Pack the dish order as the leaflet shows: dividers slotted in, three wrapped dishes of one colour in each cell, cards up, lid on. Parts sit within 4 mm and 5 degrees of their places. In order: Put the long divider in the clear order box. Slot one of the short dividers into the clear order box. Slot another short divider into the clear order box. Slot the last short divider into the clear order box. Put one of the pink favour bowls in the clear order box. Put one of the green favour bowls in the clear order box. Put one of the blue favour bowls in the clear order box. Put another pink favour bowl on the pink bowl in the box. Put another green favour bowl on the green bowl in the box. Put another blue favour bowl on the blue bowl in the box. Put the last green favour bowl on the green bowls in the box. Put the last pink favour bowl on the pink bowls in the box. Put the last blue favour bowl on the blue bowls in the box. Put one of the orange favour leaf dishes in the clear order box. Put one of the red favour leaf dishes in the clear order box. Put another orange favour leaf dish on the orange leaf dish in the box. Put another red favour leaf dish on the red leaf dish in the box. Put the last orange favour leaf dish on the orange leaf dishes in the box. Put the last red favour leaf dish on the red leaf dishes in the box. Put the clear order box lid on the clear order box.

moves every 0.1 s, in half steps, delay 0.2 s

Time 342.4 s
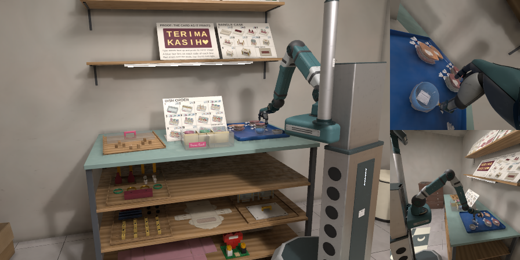C512 R621595733499595532469469590050t515502625i515591626m506543574e646478646

R479494479468496494500
R484496482475496494500
R489498486482498496500
hold
R502500499497500500500
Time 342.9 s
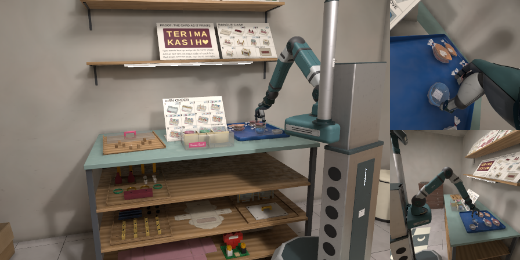C512 R615594727504600506465495594050t515502625i515591626m506543574e644474641

R504500499
hold
hold
R506514498
R506530498500502503500
R507544500500504503500
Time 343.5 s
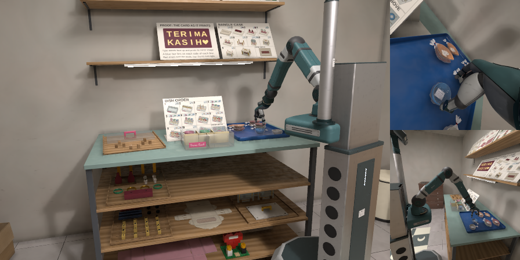C512 R614593726505600502465500594050t515502625i515591626m506543574e644473641

R507550500500504503500
R509546498
R507532500
R506516498
hold
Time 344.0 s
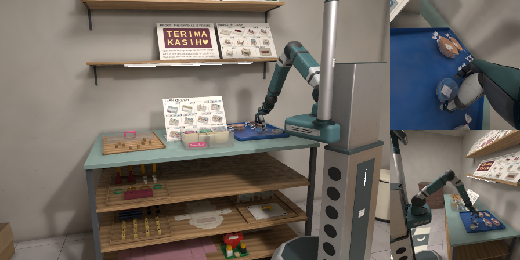C512 R615604726503600501467500595050t515502625i515591626m506543574e642479646

hold
R504500499
Rt500502500i500499500
Rt500504500i500497500
hold
Rt500504500i500497500
Rt500504500i500497500
Ri500497500
Rt500503500i500497500
Rt500503500i500497500
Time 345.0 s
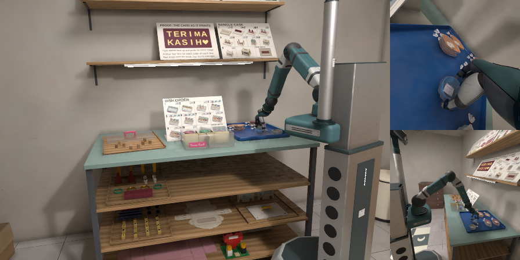C512 R615606725503600501467500594043t515507625i515587626m506543574e642481647

Rt500499500i500501500
Rt500503500i500497500m501500499
Rt501505500i501495500m501500497
hold
Rt500506500i500494500m500500497
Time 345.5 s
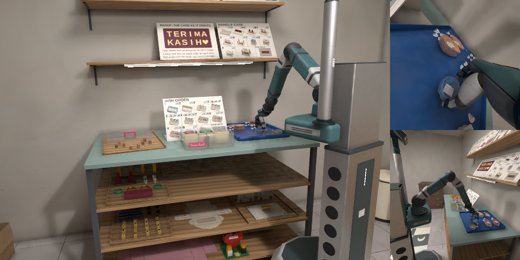C512 R615606725503600501467500594041t515509625i515586626m506543574e642481647

R504500499i500494500m500500497
R504484499m500500497
R503464500t500506500m500500497
R500440497500498500500m500500497
R498424494
